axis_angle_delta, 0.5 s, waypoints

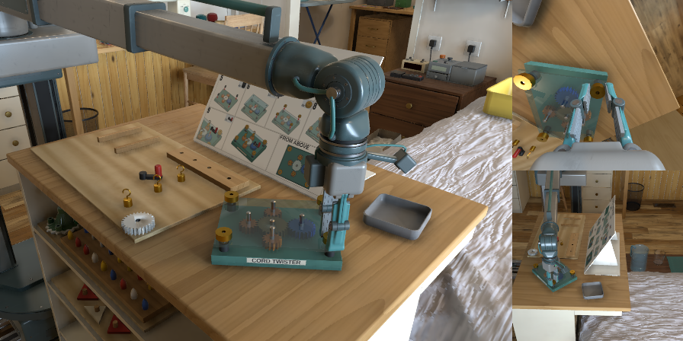R 1061 85 57, 0 0 -100, 78 -62 0, 24. Base. Camera 1342 -390 430, -61 66 -44, 73 69 2

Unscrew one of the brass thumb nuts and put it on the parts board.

position: 0.0 0.0 0.1; rotation: 0.00 0.00 1.00 74.6; gripper: 1.9
base: 0.0 0.0 0.0
